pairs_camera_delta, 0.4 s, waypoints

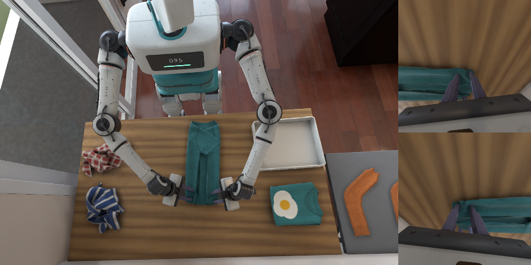R -45 300 1042, 46 37 81, 26 -93 28, 33. L 78 309 1030, -34 36 87, 20 93 -31, 30. Base. Camera 1899, -7 -30 -95

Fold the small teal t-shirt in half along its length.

R: position x=+1 y=-4 z=+3 rotation rx=+0.3 ry=-0.1 rz=+0.1 grip=-16 | L: position x=-1 y=-4 z=+3 rotation rx=+0.1 ry=+0.0 rz=-0.1 grip=-13 | base forward=+0 left=+0 turn_left=+0.0
